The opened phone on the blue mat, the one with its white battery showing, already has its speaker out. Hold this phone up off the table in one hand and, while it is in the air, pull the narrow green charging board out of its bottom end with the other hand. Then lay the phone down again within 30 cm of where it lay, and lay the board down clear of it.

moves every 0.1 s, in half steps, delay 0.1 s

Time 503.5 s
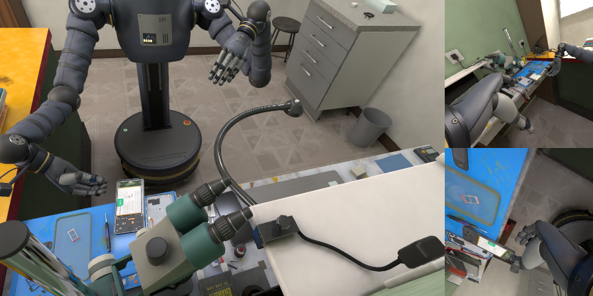C548 R434661347599511507489599499031t515524625i521570625m504570625r488571622l472573609e383651423 L508605421463590478520532593096t515512623i521394624m504394625r487393622l472396602e556640482

R499500499
hold
hold
R511500500t500504500i500497500m500497500r500496500l500497500
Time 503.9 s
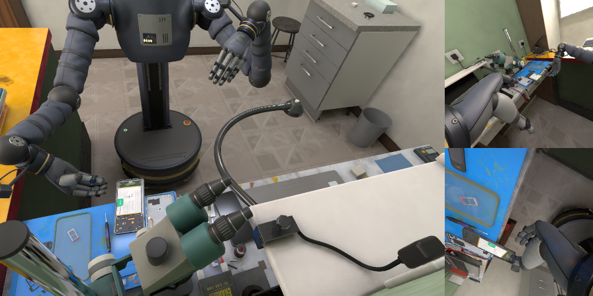C548 R434661347599511507489599499031t515524625i521570625m504570625r488571622l472573609e383651422 L508605421463590478520532593096t515512623i521394624m504394625r487393622l472396602e556640482

R523500497t500507499m500498500l500496500
R537502497500502500500t502523493i500489497m500494498
R547504496t500506499i500497500m500498500
R551506495t501514495i500492498m500495498
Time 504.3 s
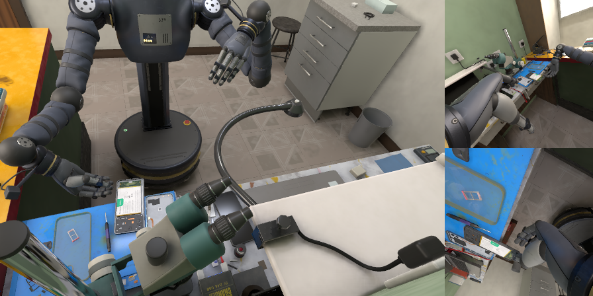C548 R441662347599511506489599499009t516540621i521562624m504565624r488567622l472569609e387651422 L508605421463590478520532593096t515512623i521394624m504394625r487393622l472396602e556640482

R550504493t499488503i500504501m500501501
R544504496t499488503i500504501
R537504500t499486504i500505502
R527502499t499495501
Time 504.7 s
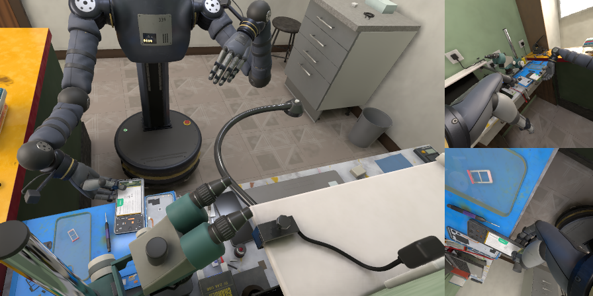C548 R450663346599511506489599499022t515528624i521566625m504566625r488567622l472569609e392650421 L508605421463590478520532593096t515512623i521394624m504394625r487393622l472396602e556640482

R520502500t500499500
R511500500
hold
hold
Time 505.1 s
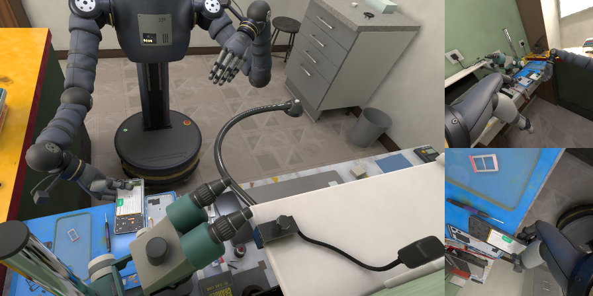C548 R453663346599511506489599499024t515527624i521566626m504566625r488567622l472569609e394650421 L508605421463590478520532593096t515512623i521394624m504394625r487393622l472396602e556640482

hold
Rt500505500i500493499m500495500r500494500l500495500
hold
Ri500494500m500495500r500494500l500495500
Rt500504500i500496500m500495500r500494500l500495500
Rt500504500i500496500m500495500r500494500l500495500
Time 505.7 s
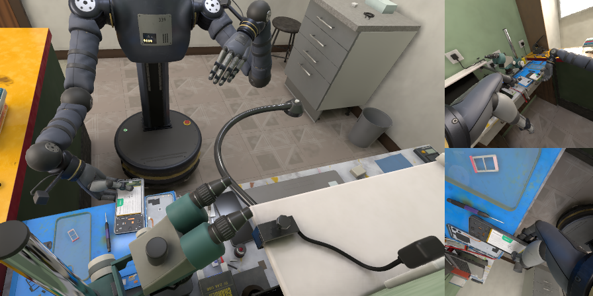C548 R453663346599511506489599499013t515532624i521559625m504560625r488560622l472563609e394650421 L508605421463590478520532593096t515512623i521394624m504394625r487393622l472396602e556640482

Rt500504500i500495500m500495500r500494500l500495500
Rt500504500i500495500m500495500r500494500l501495500
Rt500499500i500495500m500495500r500499499l501495500
Rt500506498i500497499m500499499r500497499l500494500
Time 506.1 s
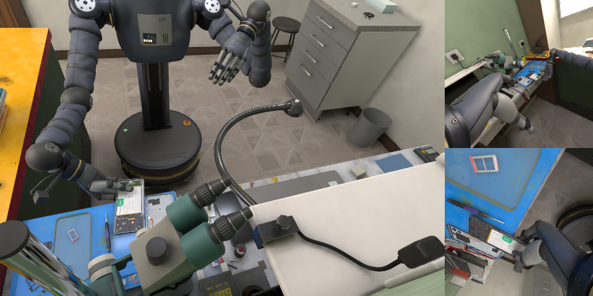C548 R453663346599511506489599499005t515535625i521554626m504555626r487554623l472556609e393650421 L508605421463590478520532593096t515512623i521394624m504394625r487393622l472396602e556640482

Rt502523491i499490495m500496497r501496498
Rt505539480i498482490m500492495r501495498
Rt507547470i498475486m501487493r501492496l501499500
hold
